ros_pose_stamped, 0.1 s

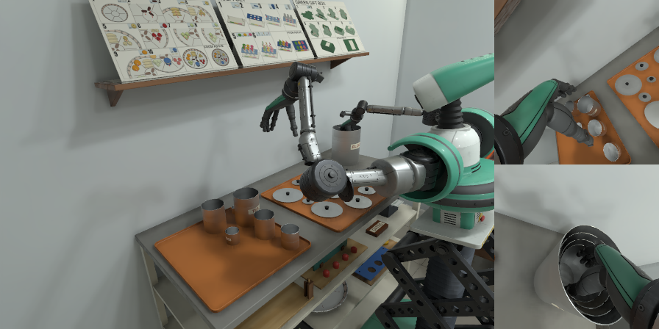R 645 -388 138, -5 4 -100, 91 -40 -6, 70, tips 17 14 128, 21 103 125, 2 95 129, -11 87 119, -18 34 62. L 445 341 395, 0 0 -100, -100 0 0, 96, tips 15 12 123, 21 -106 124, 4 -106 125, -13 -107 122, -28 -104 102. Base. Camera -230 1040 664, 73 -57 -37, -64 -76 -7
right_pose: {position: {x: 0.6452, y: -0.3880, z: 0.1376}, orientation: {x: -0.836, y: -0.547, z: 0.011, w: 0.029}}
right_gripper: {position: 0.0704}
right_thumb: {thumb_x: 0.0170, thumb_y: 0.0138, thumb_z: 0.1276}
right_index: {index_x: 0.0213, index_y: 0.1035, index_z: 0.1247}
right_middle: {middle_x: 0.0020, middle_y: 0.0950, middle_z: 0.1295}
right_ring: {ring_x: -0.0105, ring_y: 0.0872, ring_z: 0.1191}
right_little: {little_x: -0.0184, little_y: 0.0337, little_z: 0.0621}
left_pose: {position: {x: 0.4452, y: 0.3414, z: 0.3947}, orientation: {x: 0.707, y: -0.707, z: 0.001, w: 0.000}}
left_gripper: {position: 0.0960}
left_thumb: {thumb_x: 0.0150, thumb_y: 0.0120, thumb_z: 0.1231}
left_index: {index_x: 0.0211, index_y: -0.1057, index_z: 0.1242}
left_middle: {middle_x: 0.0040, middle_y: -0.1062, middle_z: 0.1253}
left_ring: {ring_x: -0.0125, ring_y: -0.1069, ring_z: 0.1215}
left_little: {little_x: -0.0281, little_y: -0.1044, little_z: 0.1022}
base: {forward: 0.0000, left: 0.0000, turn_left: 0.000}

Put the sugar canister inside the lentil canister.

right_pose: {position: {x: 0.6470, y: -0.3894, z: 0.1357}, orientation: {x: -0.837, y: -0.547, z: 0.011, w: 0.030}}
right_gripper: {position: 0.0960}
right_thumb: {thumb_x: 0.0247, thumb_y: -0.0207, thumb_z: 0.1200}
right_index: {index_x: 0.0213, index_y: 0.1034, index_z: 0.1247}
right_middle: {middle_x: -0.0004, middle_y: 0.1103, middle_z: 0.1257}
right_ring: {ring_x: -0.0120, ring_y: 0.0966, ring_z: 0.1171}
base: {forward: 0.0002, left: -0.0002, turn_left: 0.000}
